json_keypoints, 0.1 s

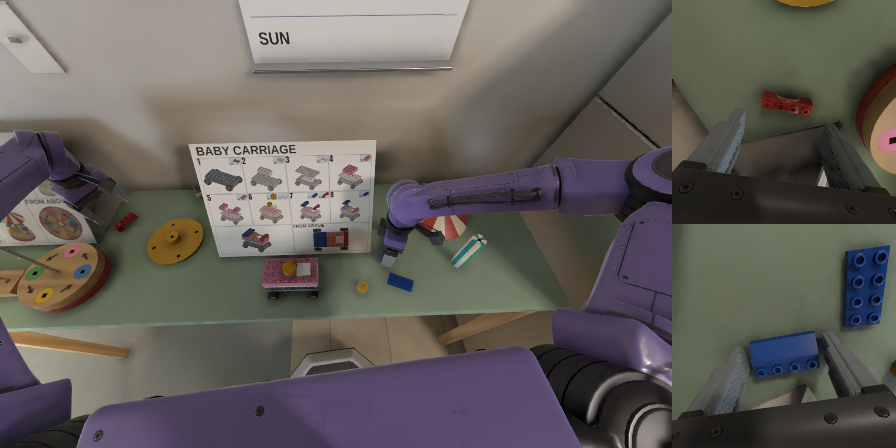R 413 -195 19, 0 0 -100, -91 42 0, 76. L 607 565 77, 6 11 -99, -85 53 0, 76. Base. Camera 120 -9 617, 55 -7 -83, -12 -99 0
{"right": {"points": [413.4, -194.9, 139.2, 456.5, -215.3, 19.2, 369.8, -175.1, 19.2]}, "left": {"points": [598.9, 552.6, 195.9, 565.9, 590.6, 77.0, 647.2, 540.1, 76.8]}, "base": [0.0, 0.0, 0.000]}

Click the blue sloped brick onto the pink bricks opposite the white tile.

{"right": {"points": [412.9, -195.4, 136.1, 456.3, -215.6, 16.1, 369.7, -175.3, 16.0]}, "left": {"points": [598.9, 552.7, 196.0, 565.8, 590.6, 77.0, 647.1, 540.2, 76.8]}, "base": [0.1, 0.0, 0.001]}
